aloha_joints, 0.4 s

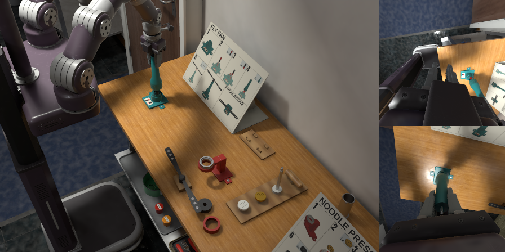R joints -35 54 7 85 0 34 -168, 442 80 1015, 0 1 -100, 38 -92 -1, 28. L joints 32 36 -7 148 1 3 40, 273 320 1059, 0 0 -100, 95 -31 0, 24. Torso joints 879. Base. Camera -108 -1237 2121, 33 61 -72, 88 -48 0
[0.552, 0.626, -0.114, 2.581, 0.009, 0.051, 0.699, 0.25, -0.612, 0.934, 0.127, 1.484, 0.007, 0.590, -2.928, 0.30, 0.879, 0.000, 0.000, 0.000]

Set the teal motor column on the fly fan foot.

[0.551, 0.626, -0.114, 2.581, 0.009, 0.051, 0.700, 0.25, -0.619, 0.977, 0.147, 1.468, -0.005, 0.541, -2.904, 0.00, 0.879, 0.000, 0.000, 0.000]
